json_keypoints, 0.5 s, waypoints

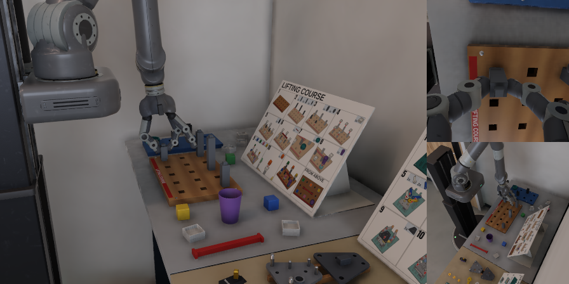R 309 217 869, 9 0 -100, 100 -1 9, 15, tips 0 -20 175, 30 95 176, 0 18 177, -30 95 176. Base. Camera 90 -952 1282, 30 90 -32, 95 -32 -1
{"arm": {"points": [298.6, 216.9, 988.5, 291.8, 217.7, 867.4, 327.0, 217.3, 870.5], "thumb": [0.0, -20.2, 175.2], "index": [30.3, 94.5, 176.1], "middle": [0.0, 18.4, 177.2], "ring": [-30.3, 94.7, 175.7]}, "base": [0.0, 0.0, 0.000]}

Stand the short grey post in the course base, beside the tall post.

{"arm": {"points": [298.8, 217.7, 981.2, 299.4, 218.6, 860.8, 319.9, 218.3, 862.6], "thumb": [0.0, -9.1, 171.1], "index": [30.3, 94.4, 176.1], "middle": [0.0, 0.9, 170.1], "ring": [-30.3, 95.1, 175.7]}}
